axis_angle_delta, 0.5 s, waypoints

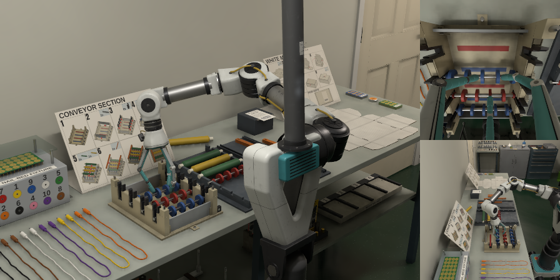R 550 4 71, -23 0 -97, -49 -86 12, 61, tips 0 -37 199, 33 19 200, -32 18 200. Base. Camera -913 1143 1033, 68 -62 -39, -68 -74 1

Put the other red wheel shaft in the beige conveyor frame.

position: 0.0 -0.1 2.6; gripper: 7.9; thumb: 0.0 -1.1 0.0; index: 0.9 0.6 0.0; middle: -1.0 0.6 0.0
base: 0.0 0.0 0.0
